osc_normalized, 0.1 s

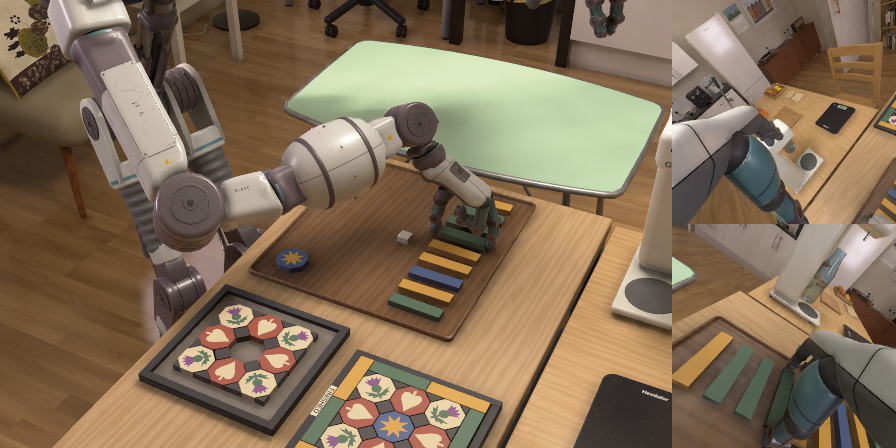R 630 242 29, 0 0 -100, 94 34 0, 65, tips 21 -1 154, 22 116 155, 9 54 86. L 740 325 499, 0 0 -100, -100 0 0, 119, tips 22 14 152, 30 -130 154, 6 -130 154. Camera 1594 -889 1135, -62 52 -59, 65 76 -1

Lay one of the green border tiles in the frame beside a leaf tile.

[0.003, -0.041, 0.048, 0.000, 0.000, 0.000, 0.15, 0.000, 0.000, 0.000, 0.000, 0.000, 0.000, 0.000, 0.000, 0.000, 0.000, 0.000, 0.000, 0.000, 0.000, 0.000, -1.00, 0.000, 0.000, 0.000, 0.000, 0.000, 0.000, 0.000, 0.000, 0.000]
